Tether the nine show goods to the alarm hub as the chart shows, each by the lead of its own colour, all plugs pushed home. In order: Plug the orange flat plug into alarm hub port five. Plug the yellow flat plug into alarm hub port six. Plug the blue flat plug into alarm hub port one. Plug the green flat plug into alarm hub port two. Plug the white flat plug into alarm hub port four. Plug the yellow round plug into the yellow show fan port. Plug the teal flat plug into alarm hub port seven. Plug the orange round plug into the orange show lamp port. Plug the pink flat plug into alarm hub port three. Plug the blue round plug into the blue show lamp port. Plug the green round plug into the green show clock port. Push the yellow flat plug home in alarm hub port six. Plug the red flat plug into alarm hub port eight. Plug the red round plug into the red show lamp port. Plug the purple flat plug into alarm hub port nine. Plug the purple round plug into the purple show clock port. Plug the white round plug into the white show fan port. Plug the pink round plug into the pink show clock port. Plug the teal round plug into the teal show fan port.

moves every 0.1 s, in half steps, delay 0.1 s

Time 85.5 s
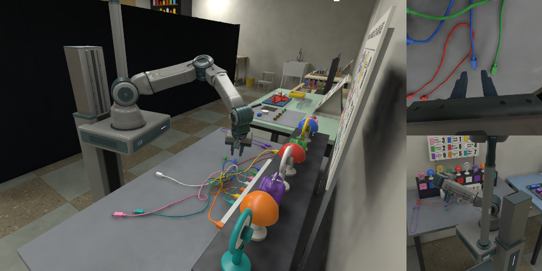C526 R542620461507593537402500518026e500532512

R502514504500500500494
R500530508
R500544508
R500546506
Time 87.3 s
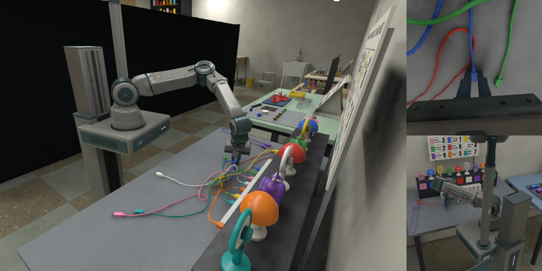C526 R542630463507593537402500518012e502539512

R504412498500534500500e478442520
R510390498501544499500e471432525
R524394501501560499500e468440531
R537416502501572499500
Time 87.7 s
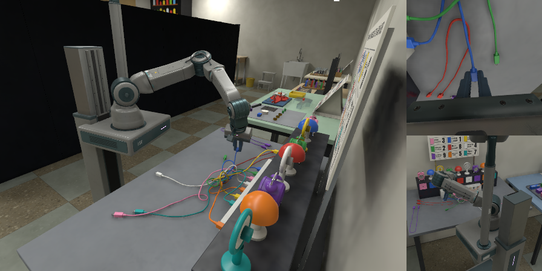C526 R543611462517593534410501544012e498528515

R550448503501578499500
R555468500500578497500
R558480500500578497500e486508541
R558482500500580497500e489520544
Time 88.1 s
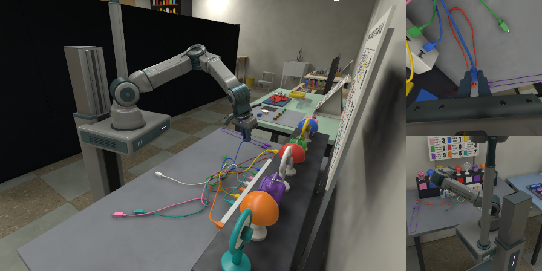C526 R554601462533592520447500585012e492521522

R557484501500580497500e490524543
R555482500500580497500e491526538
R555484497500578497500e498536531
R558488491500576497500e506546520
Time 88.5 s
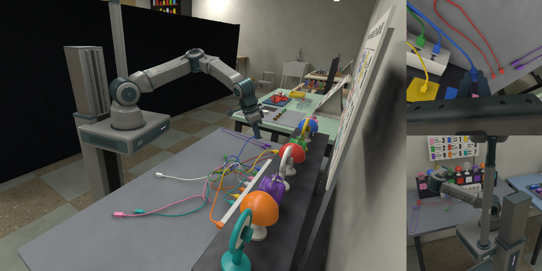C526 R567597462539592496509500600012e490528532

R567498478500572497500
R575508464500564497500
R568512460500546497500
R550514465500530497500
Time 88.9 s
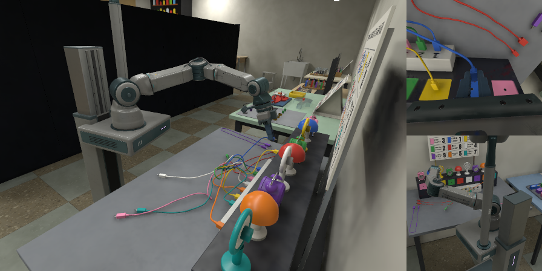C526 R581598456534592479551501586012e496539527

R526508481
R510502493501506499500
hold
R499498501500500500500
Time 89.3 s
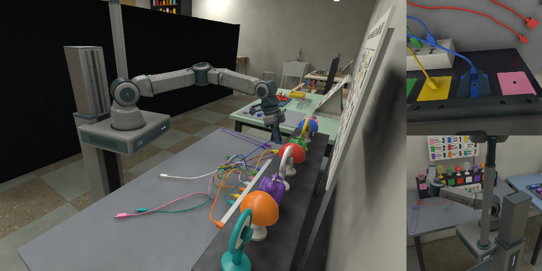C526 R585599453533592477557500582012e498542523

R499500501
hold
hold
R508502491501502501500
